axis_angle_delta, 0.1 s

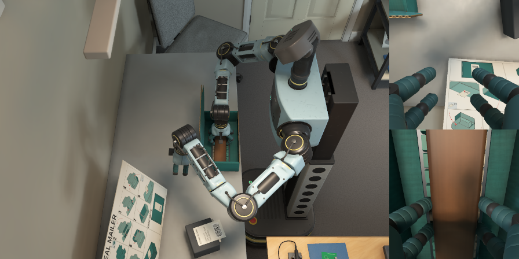R 323 -50 852, -1 0 -100, 100 -2 -1, 48, tips 19 -31 130, 19 34 131, -19 33 131, -19 -31 131. L 487 204 1070, 14 -1 -99, 1 100 -1, 41, tips 18 29 131, 19 -29 131, -19 -29 131, -19 29 131. Base. Camera 355 916 2409, 5 -55 -83, -100 -2 -5

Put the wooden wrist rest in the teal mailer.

right position: 0.0 0.0 -0.9; rotation: 0.73 -0.68 0.08 0.3; gripper: 3.3; thumb: 0.0 2.4 -0.7; index: 0.0 -3.6 -1.3; middle: 0.0 -3.7 -1.4; ring: 0.0 3.4 -1.2
left position: 0.0 0.0 0.0; rotation: 0.77 0.63 -0.08 0.1; gripper: 4.1; thumb: 0.0 -0.1 0.0; index: 0.0 0.0 0.0; middle: 0.0 0.0 0.0; ring: 0.0 0.0 0.0
base: 0.0 0.0 0.0
